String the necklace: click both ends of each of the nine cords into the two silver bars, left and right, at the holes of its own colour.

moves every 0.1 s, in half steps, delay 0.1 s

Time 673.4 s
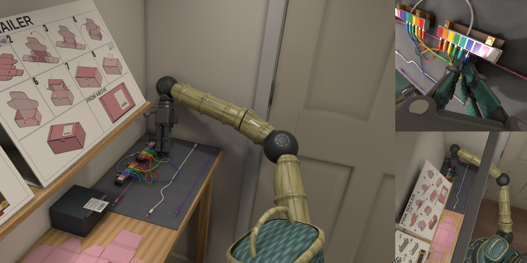C529 R473683543498587451526548584016e574656508

hold
hold
R507500496
R515500493
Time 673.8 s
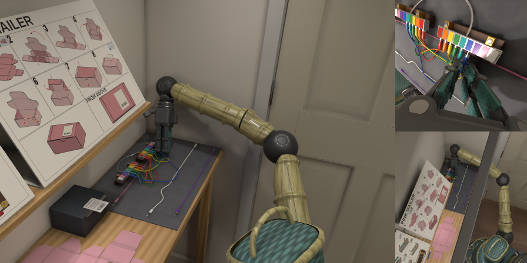C529 R473683543497587451526548584013e575656508

R514498494
R506498497
hold
R500498500500500500487
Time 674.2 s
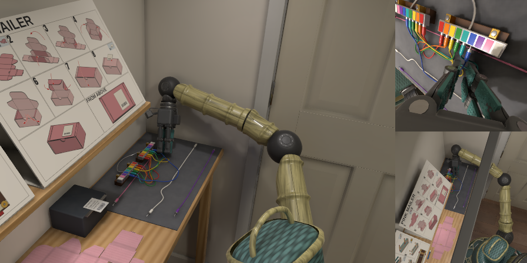C529 R475683542497587451526548584013e577656508

hold
hold
hold
hold
R494500500
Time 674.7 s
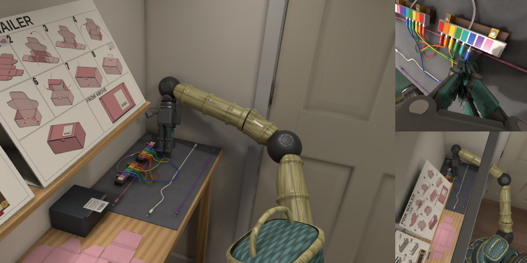C529 R475683542497587451526548584001e577656508

R489500503
R486500503
R483500503
R482500504
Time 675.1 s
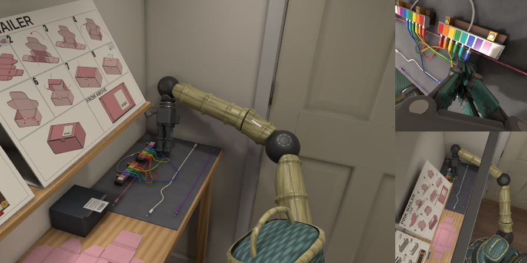C529 R474683543498587451526548584001e575656508

R479502504
R479502504
R482502502
hold
